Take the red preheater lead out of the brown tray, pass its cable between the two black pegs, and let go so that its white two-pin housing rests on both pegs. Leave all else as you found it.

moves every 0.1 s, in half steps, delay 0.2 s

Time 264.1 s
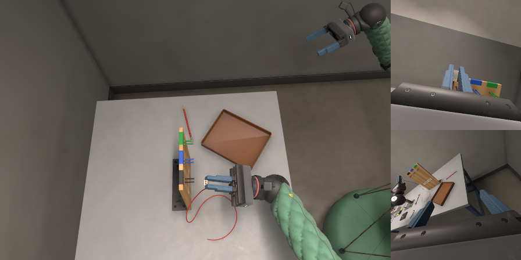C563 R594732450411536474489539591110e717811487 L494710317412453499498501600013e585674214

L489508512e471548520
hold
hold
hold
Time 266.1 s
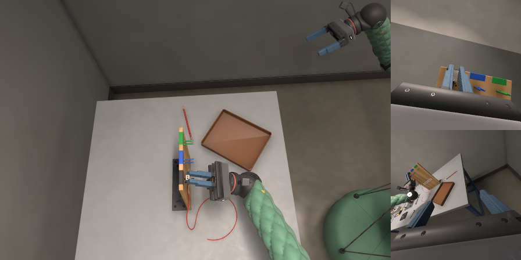C563 R594732450411536474489539591110e717811487 L482714320417444497496500600013e576691217

hold
L501498497
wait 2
L501498497500500500519
hold
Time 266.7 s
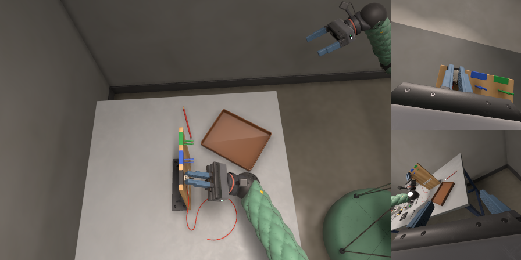C563 R594732450411536474489539591110e717811487 L481715320417444497496500600013e575692218

hold
hold
hold
hold
L514496498500500500503
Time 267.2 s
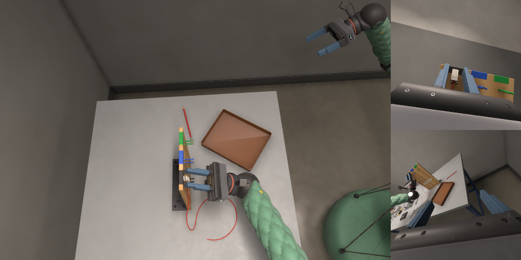C563 R594732450411536474489539591110e717811487 L480716320417444497496500600032e575692218

L533496498501502496500
L548492499501504489510e508486487
L556490499499504484500e515478481
L557490501498506475511e519478473
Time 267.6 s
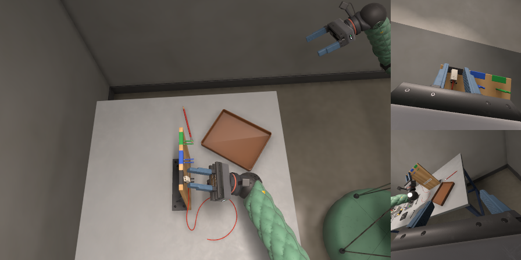C563 R594732450411536474489539591110e717811487 L484715320416445498497500600035e576691216

L553490502499508471500e521478468
L549488501499508469511e521476468
L544488501499508469500e522476470
L538488501499508471508e521478474
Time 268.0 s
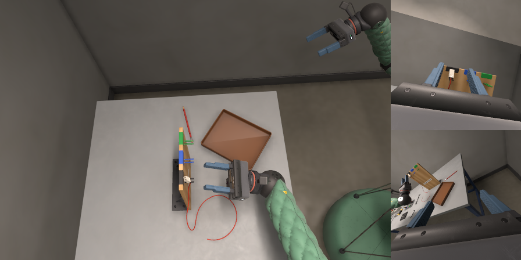C563 R594732450411536474489539591110e717811487 L497714321407464503503501600066e583683207

L532490500498508475500e518484477
L527492500499506477505e514486483
L523494499500504481500e510488491
L515494500500504487500
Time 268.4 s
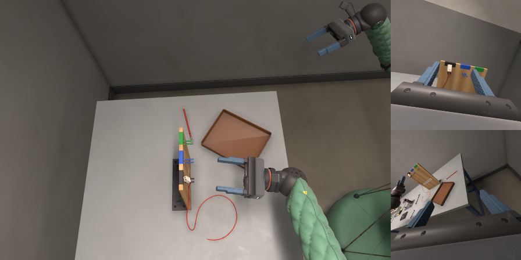C563 R594732450411536474489539591110e717811487 L504712322402482508508501600075e587679202

hold
hold
L501496497
hold
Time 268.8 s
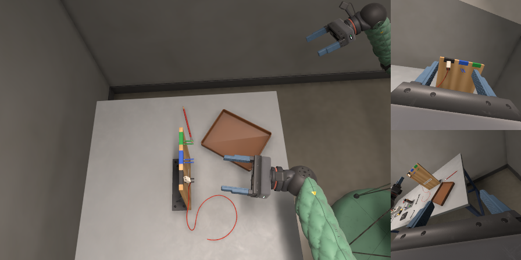C563 R594732450411536474489539591110e717811487 L507711322401492511511500599080e589677199

hold
hold
L505496496
L506494498
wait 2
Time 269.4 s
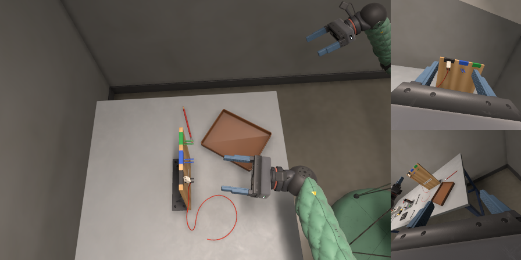C563 R594732450411536474489539591110e717811487 L507711322401491511511500599080e589676199

hold
hold
hold
hold
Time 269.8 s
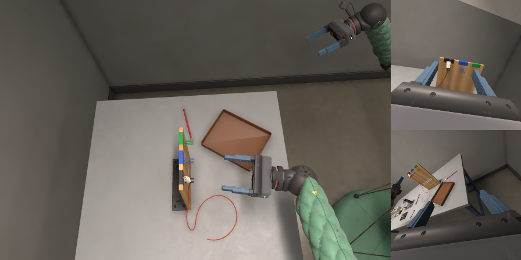C563 R594732450411536474489539591110e717811487 L507711322401491511511500599080e589676199

hold
hold
hold
hold
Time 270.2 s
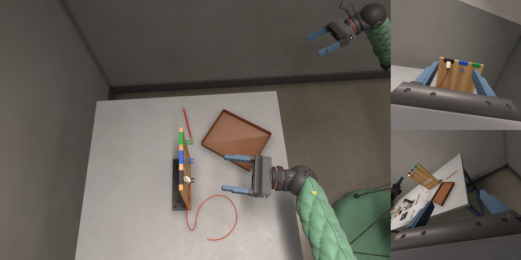C563 R594732450411536474489539591110e717811487 L507711322401491511511500599080e589676199

done
